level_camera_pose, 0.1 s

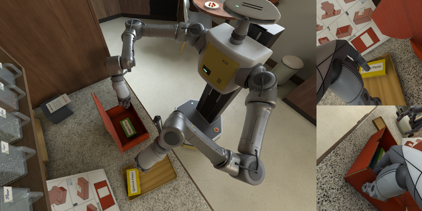R -198 697 431, -23 96 -17, 53 -2 -85, 0, tips 18 49 133, 17 68 135, 7 48 67, -11 46 60. L -47 636 114, 0 100 0, 80 0 60, 40, tips 12 -12 134, 16 -89 136, 7 -47 80, -11 -43 71. Base. Camera 1647, 0 85 52, 100 0 0
R450674358477596483553498415000t500500500i500500500m500500500r500500500 L488659279500600500580500560040t500500500i500500500m500500500r500500500 B500500500

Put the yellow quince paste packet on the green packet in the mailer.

Rt500533481i505466484 L487662267501600500586499551040t499500500
